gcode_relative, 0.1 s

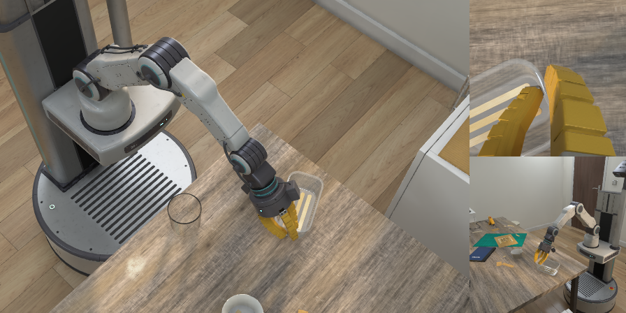R 682 34 38, 58 3 -81, 18 -98 9, 11. Camera 963 -541 1352, -34 41 -85, 74 67 4

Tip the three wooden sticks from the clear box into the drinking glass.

G91 G1 X-0.9 Y1.4 Z4.0 A0.0 B0.0 C0.0 S0.0
